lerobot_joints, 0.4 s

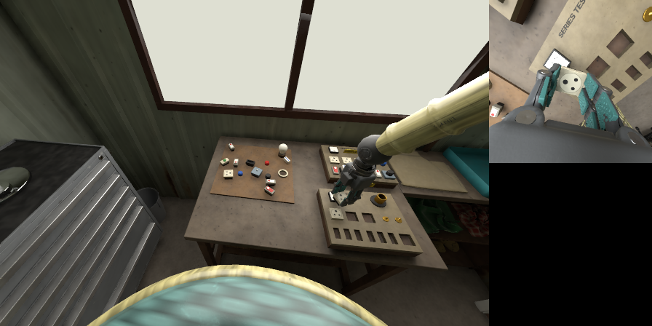R joints 145 22 4 126 130 26 102, 589 -287 117, 1 1 -100, -91 -42 -2, 44. Torso joints 639. Base. Camera 130 13 691, 70 12 -71, 17 -99 0
{"j1.pos": 145.3, "j2.pos": 21.6, "j3.pos": 4.4, "j4.pos": 125.9, "j5.pos": 130.5, "j6.pos": 26.3, "j7.pos": 102.0, "grip.pos": 39, "t1.pos": 639.5, "forward.pos": 0.0, "left.pos": 0.0, "turn_left.pos": 0.0}

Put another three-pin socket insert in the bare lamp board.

{"j1.pos": 146.2, "j2.pos": 19.6, "j3.pos": -4.5, "j4.pos": 129.3, "j5.pos": 135.3, "j6.pos": 19.4, "j7.pos": 113.1, "grip.pos": 29, "t1.pos": 638.5, "forward.pos": 0.0, "left.pos": 0.0, "turn_left.pos": 0.0}
